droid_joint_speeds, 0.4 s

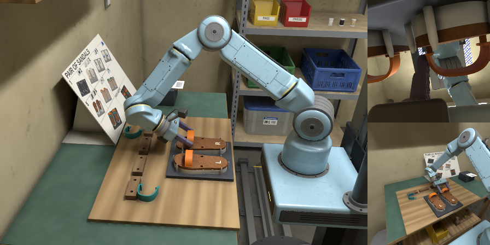R joints 18 51 33 96 -50 115 -15, 448 32 67, -82 -1 -57, 0 -100 1, 65. Torso joints 509. Camera 412 987 718, 5 -86 -52, -100 -6 2

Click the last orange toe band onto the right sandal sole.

[0.00, 0.02, 0.00, 0.00, 0.01, -0.03, 0.02, 0.26, 0.000]
